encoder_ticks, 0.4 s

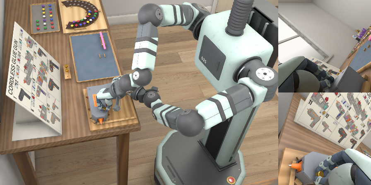R joints 119 -10 43 83 71 -11 46, 543 -85 66, 0 1 -100, 61 -79 -1, 7, tips 13 30 104, 21 48 106, 5 50 104, -9 36 47. L joints 84 7 52 99 -38 28 -101, 445 -196 60, 35 -65 -68, -31 60 -74, 0, tips 12 -41 102, 19 -43 106, 3 -43 106, -11 -40 102. Torso joints 666. Base. Camera 834 740 1096, -32 -60 -73, -90 43 4
3400,1934,2541,2991,2861,1928,2576,7,13,30,104,21,48,106,5,50,104,-9,36,47,3000,2133,2637,3175,1618,2367,900,0,12,-41,102,19,-43,106,3,-43,106,-11,-40,102,666,0,0,2048

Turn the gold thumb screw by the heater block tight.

3399,1935,2540,2989,2860,1927,2574,12,13,26,104,21,52,106,5,54,104,-9,36,47,2993,2130,2633,3165,1627,2364,906,0,13,-41,102,18,-36,103,3,-38,104,-10,-38,102,666,0,0,2048
